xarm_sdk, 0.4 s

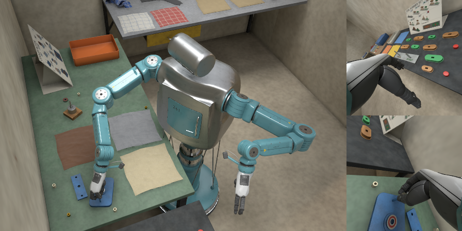R 636 -134 83, 1 0 -100, 98 17 0, 4, tips 15 37 124, 21 52 125, 3 59 126. L 400 430 282, 0 0 -100, -88 -47 0, 96, tips 15 12 123, 21 -106 124, 4 -106 125. Base. Camera 1139 559 1512, -58 -36 -73, -55 83 3
right.set_servo_cartesian([635.6, -134.3, 83.4, 179.7, 0.1, 100.0])
right.set_gripper_position(31)
right.move_thumb(15.3, 37.1, 124.4)
right.move_index(21.1, 52.4, 124.6)
right.move_middle(3.1, 58.8, 125.9)
left.set_servo_cartesian([400.4, 429.9, 282.2, -179.9, -0.1, -62.1])
left.set_gripper_position(850)
left.move_thumb(15.2, 12.0, 123.1)
left.move_index(21.2, -105.7, 124.2)
left.move_middle(4.1, -106.2, 125.3)
base.move(0.0, 0.0, 0.0)

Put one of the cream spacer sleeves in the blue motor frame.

right.set_servo_cartesian([635.0, -133.9, 79.5, 179.8, 0.1, 99.9])
right.set_gripper_position(0)
right.move_thumb(14.3, 46.6, 121.2)
right.move_index(20.7, 51.0, 124.3)
right.move_middle(4.2, 48.9, 121.7)
